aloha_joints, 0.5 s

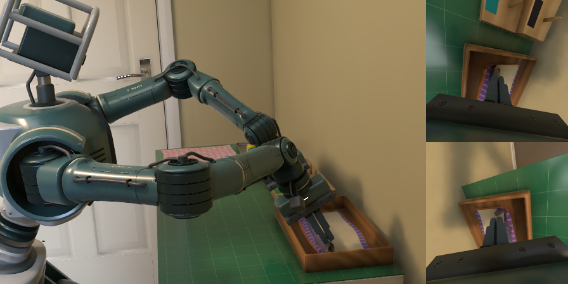R joints 95 42 -98 94 -110 69 -32, 591 -205 57, 46 -1 -89, -89 3 -46, 2. L joints 109 7 -120 77 88 -58 -18, 598 10 55, 46 -1 -89, 89 -2 46, 2. Torso joints 253. Base. Camera 237 -1355 582, 11 96 -25, 99 -13 -6
[1.900, 0.118, -2.094, 1.343, 1.541, -1.008, -0.322, 0.02, 1.654, 0.741, -1.708, 1.641, -1.917, 1.204, -0.554, 0.02, 0.253, 0.000, 0.000, 0.000]

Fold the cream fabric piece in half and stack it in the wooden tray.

[1.897, 0.136, -2.099, 1.409, 1.523, -1.007, -0.273, 0.00, 1.640, 0.767, -1.717, 1.702, -1.926, 1.214, -0.521, 0.00, 0.253, 0.000, 0.000, 0.000]
